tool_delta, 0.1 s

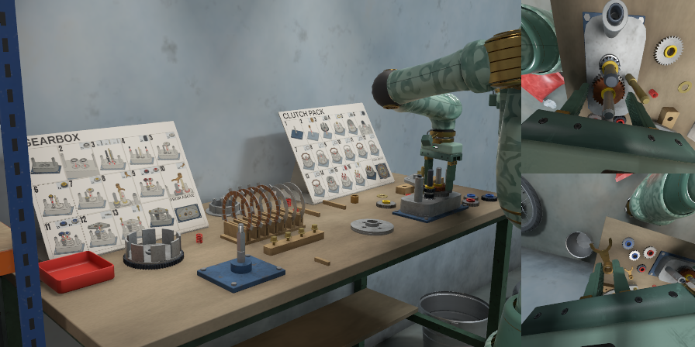R 746 262 1770, 1 100 -1, -34 0 -94, 17. L 504 386 1593, -1 100 0, -52 -1 85, 67. Base. Camera 466, 0 22 98, 100 0 0

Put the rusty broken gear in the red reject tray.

R500500500500500500483 L500500500500500500460
